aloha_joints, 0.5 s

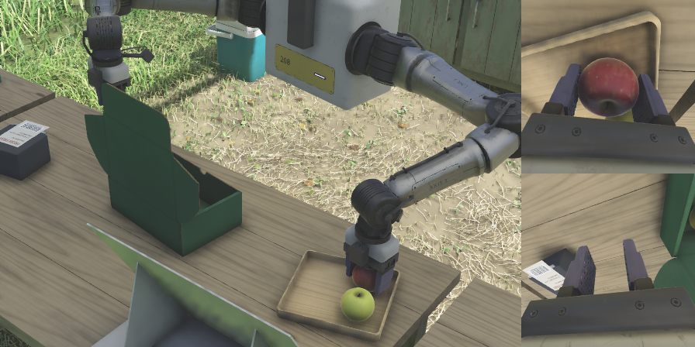R joints 98 39 -90 98 97 -94 58, 541 -183 987, -1 0 -100, -3 100 0, 36. L joints 108 82 -123 103 89 -74 22, 425 522 835, 0 0 -100, -3 100 0, 61. Torso joints 230. Base. Camera 1420 1267 1846, -58 -62 -54, -74 68 1
[1.878, 1.428, -2.146, 1.794, 1.551, -1.300, 0.387, 0.65, 1.719, 0.678, -1.579, 1.704, 1.700, -1.643, 1.005, 0.39, 0.230, 0.000, 0.000, 0.000]

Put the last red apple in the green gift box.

[1.977, 1.432, -2.017, 1.845, 1.610, -1.516, 0.430, 0.60, 1.719, 0.678, -1.579, 1.703, 1.700, -1.644, 1.003, 0.39, 0.230, 0.000, 0.000, 0.000]
